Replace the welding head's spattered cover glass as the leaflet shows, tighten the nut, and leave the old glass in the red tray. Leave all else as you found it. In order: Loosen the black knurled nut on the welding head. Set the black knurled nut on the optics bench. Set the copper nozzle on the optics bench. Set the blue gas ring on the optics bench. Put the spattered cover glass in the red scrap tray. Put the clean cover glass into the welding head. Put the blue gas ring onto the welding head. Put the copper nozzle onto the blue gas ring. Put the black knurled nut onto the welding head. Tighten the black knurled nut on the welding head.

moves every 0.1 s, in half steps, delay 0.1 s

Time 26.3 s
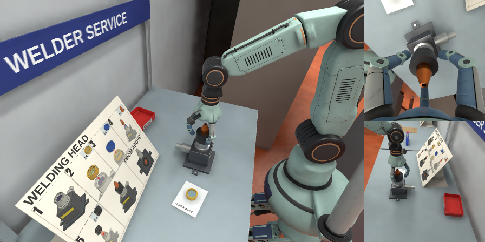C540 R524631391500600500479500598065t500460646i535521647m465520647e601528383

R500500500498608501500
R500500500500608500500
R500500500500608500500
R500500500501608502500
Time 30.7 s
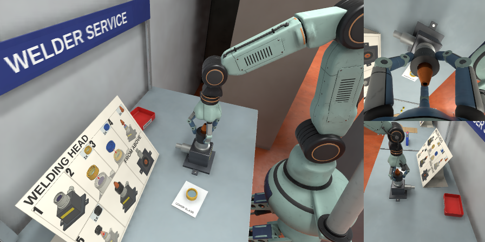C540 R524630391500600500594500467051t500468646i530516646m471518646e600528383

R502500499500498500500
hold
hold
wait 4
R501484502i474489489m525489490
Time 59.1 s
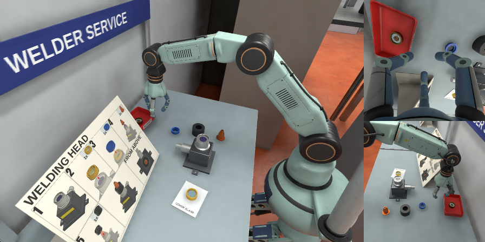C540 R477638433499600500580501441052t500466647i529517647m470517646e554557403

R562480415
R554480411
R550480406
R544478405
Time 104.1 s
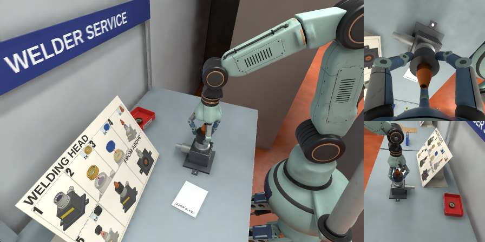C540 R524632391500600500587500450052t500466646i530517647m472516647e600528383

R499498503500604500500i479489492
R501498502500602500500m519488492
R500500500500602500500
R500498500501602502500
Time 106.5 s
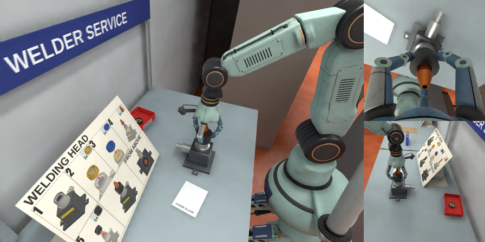C540 R524632391500600500548500587051t500466646i529518647m471516647e600528384

R500498500501602502500
R498498501500602500500
R498500501500596500500
R500498500501558502500
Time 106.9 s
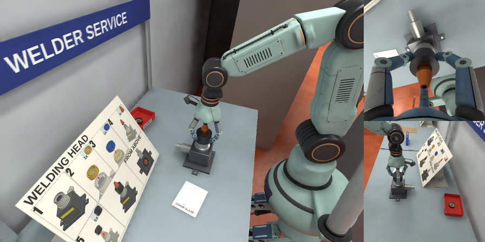C540 R524632391500600500596500529051t500466646i529518647m471516647e600528384

R500498500501520502500
R498498501500504500500
hold
Rt500511497i485491495m515491495
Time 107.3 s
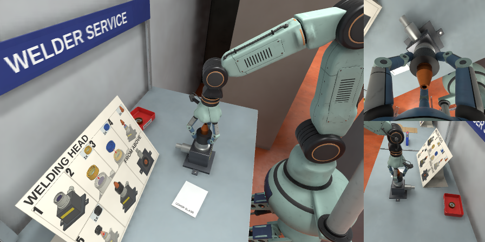C540 R524632391500600500599500511051t500466646i529518647m471516647e600528383

R500498500500494500500t500504499i495497499m505497499
R500498500500488500500t500499500i501500500m499500500
Rt500497500i503501500m498502500
R500500500500490500500t500495500i504502500m496503500
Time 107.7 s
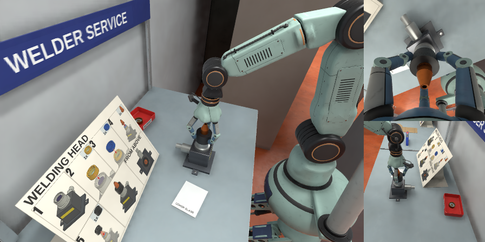C540 R524632391500600500599500516055t500465646i530519647m469517647e600528383

R500500500500456500500t500494500i505502499m495504499
R500500500502418499500t500497500i503501499m497503499
R500500500502402499500i502500500
R500502500500396500500
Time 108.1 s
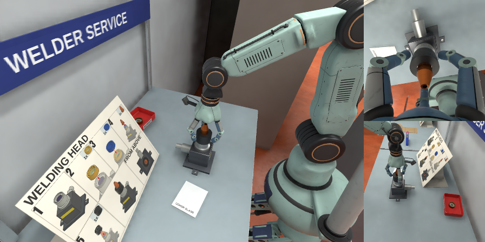C540 R524632391500600500583500555065t500460646i535521646m465520646e600528383

R500500500500396500500
R500500500500396500500
R500500500500398500500
R500500500500398500500
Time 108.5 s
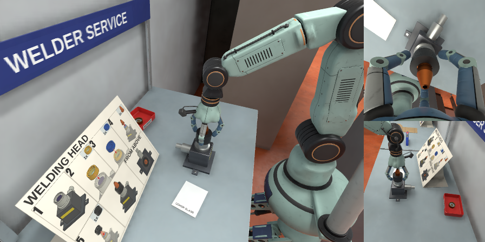C540 R524632391500600500519500598066t500460646i536521647m465521646e600528383

R500500500502398499500
R500500500502404499500t500506500i495497499m504497500
R500500500499434498500t500502500i497498499m502498500
R500500500499470498500t500511498i485492496m514492497
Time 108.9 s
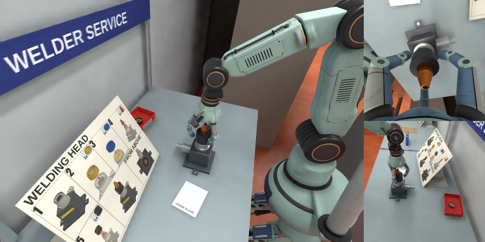C540 R524632391500600500449500586060t500463646i533519646m466520646e600528383

R500500500500490500500t500505500i496498500m504498500
R500500500t500500501i500500501m500500501
Rt500510497i488492496m514493496
R500500500500506500500t500520492i474485488m527485488
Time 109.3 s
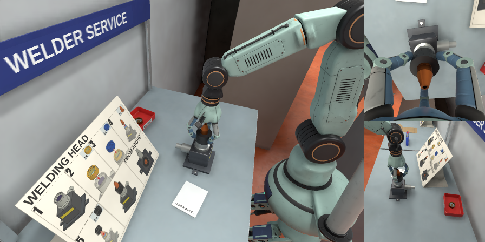C540 R524632391500600500442500582055t500465647i530518646m469518647e600528383

R500500500500536500500t500526489i468481483m533482483
R500500500500568500500t500524490i469483484m531482484
R498500501500582500500m530483485
R498500501500584500500t500523491i470484485m529483485
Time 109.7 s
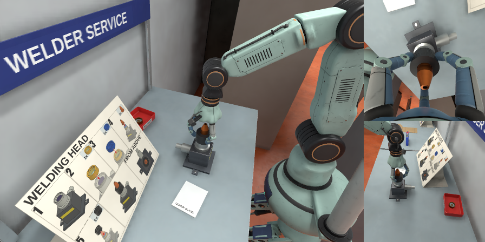C540 R524632391500600500473500596051t500467646i529516646m471517646e600528383

R500500500500584500500t500522491
R500500500499582503500
R500500500499584503500i471485486m529484486
R500500500500582500500
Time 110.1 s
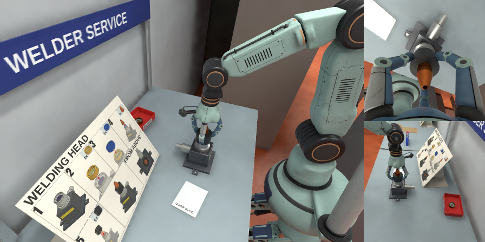C540 R524632391500600500536500593051t500467646i529516646m471517646e600528383

R500500500500572500500m528483486
R498500501500560500500i470487486m527482486
R499500503500558500500t500522492i469488486m526481486
R499500503498552501500
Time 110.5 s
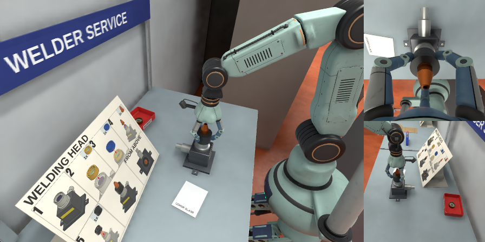C540 R524632391500600500577500563051t500467646i531514646m473519646e600528384

R499500503500534500500i466492486m523477487
R500498500500514500500i466494486m522474487
Rt500521492i466496487m520472487
Ri466497487m519471487
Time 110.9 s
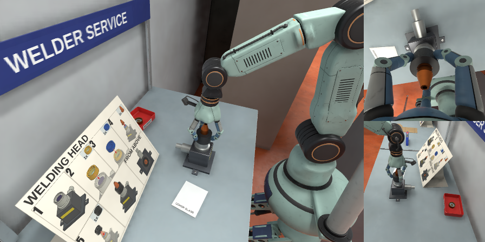C540 R524632391500600500588500547051t500467646i531511645m475523645e600528384

Rt500520492i466499487m518471487
hold
Rt500510497i482498495m511485495
Rt500501500i501499500m501500500
Rt500498500i502500500m498501500
Rt500496500i503501500m496501500
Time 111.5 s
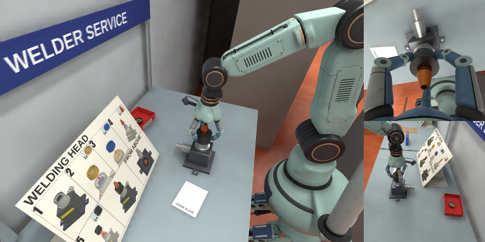C540 R524632391500600500588500547054t500466646i533512646m474525646e600528384

Rt500493500i504505500m493500500
Ri504507500m492499500
Ri502507501m494498501
Rm496497501
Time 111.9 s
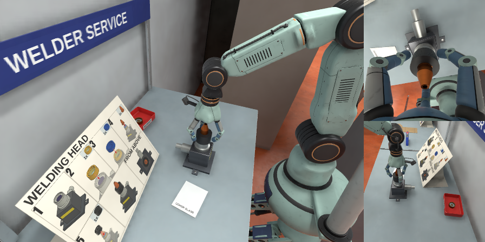C540 R524632391500600500589500546066t500459646i537517646m467524646e600528384

R500488500t500491501i507507501m491502501
R500464500
R503434501t500493500i505504500
R503410501
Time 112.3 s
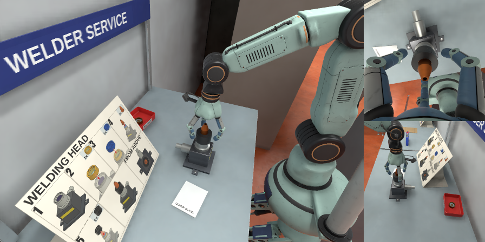C540 R524626391500600500589500546081t500451647i543524647m458525647e602527383

R504402511
R513406530
R525424555
R535456579
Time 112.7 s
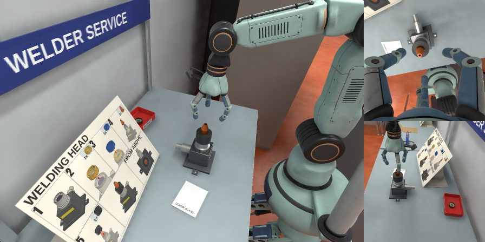C540 R526605396499600500589501547084t500450646i543525647m457526647e610526382

R537478583502500499500
R529490566
R519498540
R508500518
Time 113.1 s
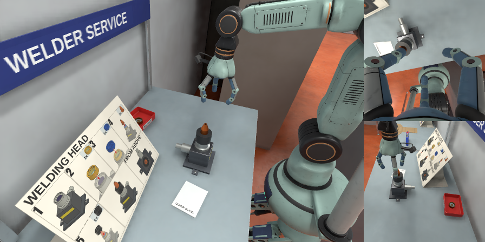C540 R533601411499600499589501546084t500450646i543525647m457526647e613526379

hold
hold
hold
hold
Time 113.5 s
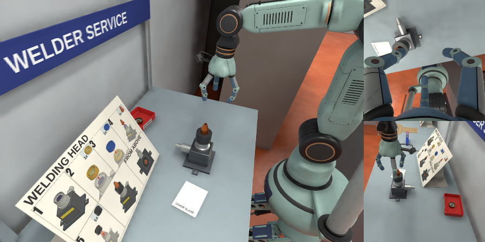C540 R533601412500600500589500547084t500450646i543525647m457525647e613526379

hold
hold
hold
hold
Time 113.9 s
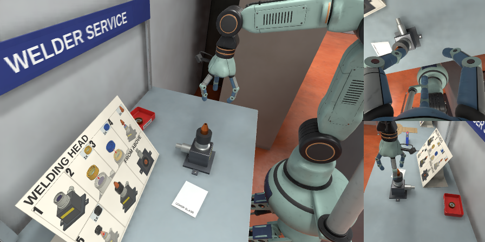C540 R533601412500600500589500547084t500450646i543525647m457526647e613526379

hold
hold
hold
hold
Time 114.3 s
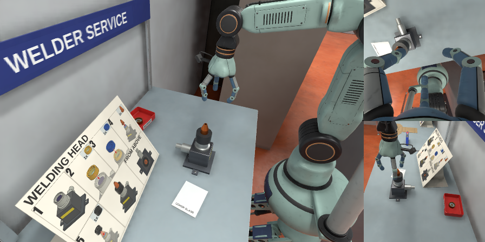C540 R533601412500600500589500547084t500450646i543525647m457526647e613526379

done
